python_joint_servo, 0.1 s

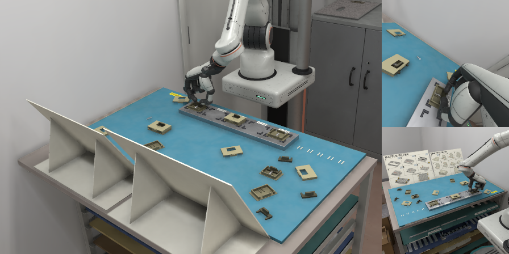R joints -20 5 129 -62 79 115, 454 -4 43, 4 -3 -100, -5 -100 2, 7, tips 25 46 154, 25 85 157, 9 64 89, -14 61 79, -31 59 72. Torso joints 427. Base. Camera 1700 1137 904, -63 -60 -50, -66 75 -7
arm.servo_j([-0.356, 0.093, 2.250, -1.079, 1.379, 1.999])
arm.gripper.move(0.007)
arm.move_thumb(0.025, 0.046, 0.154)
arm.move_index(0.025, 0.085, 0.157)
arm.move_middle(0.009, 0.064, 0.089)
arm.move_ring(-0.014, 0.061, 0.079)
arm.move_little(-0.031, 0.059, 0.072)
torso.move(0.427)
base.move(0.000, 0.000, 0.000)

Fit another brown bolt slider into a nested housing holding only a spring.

arm.servo_j([-0.354, 0.093, 2.252, -1.079, 1.378, 2.000])
arm.gripper.move(0.004)
arm.move_thumb(0.025, 0.047, 0.154)
arm.move_index(0.025, 0.084, 0.156)
arm.move_middle(0.009, 0.064, 0.090)
arm.move_ring(-0.014, 0.062, 0.079)
arm.move_little(-0.030, 0.058, 0.073)
